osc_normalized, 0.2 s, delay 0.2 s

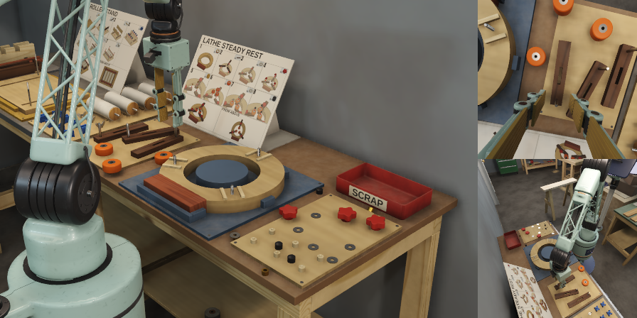R 376 -547 91, 0 0 -100, 100 8 0, 56. Camera -1154 538 827, 67 -60 -43, -67 -74 -1

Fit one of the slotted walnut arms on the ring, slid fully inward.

[0.000, 0.033, -0.067, 0.000, 0.000, 0.000, 0.36]
